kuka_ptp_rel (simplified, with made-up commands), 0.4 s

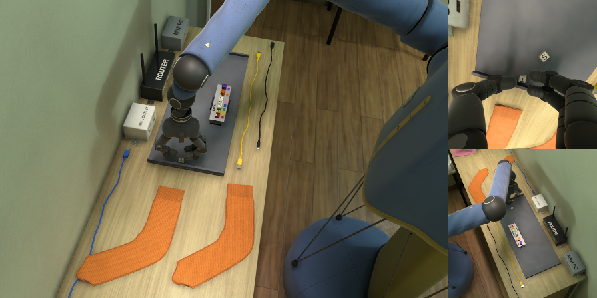R joints 105 -4 -114 88 -66 15 -29, 715 229 37, 1 0 -100, -85 -52 0, 19, tips 0 -21 159, 15 20 160, -15 20 160. Torso joints 563. Camera 314 925 1098, 22 -58 -79, -89 -44 8

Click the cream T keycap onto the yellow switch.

PTP_REL {A1 -0.56, A2 -0.06, A3 -0.28, A4 0.03, A5 0.27, A6 -0.57, A7 0.09}
GRIP(18.7)
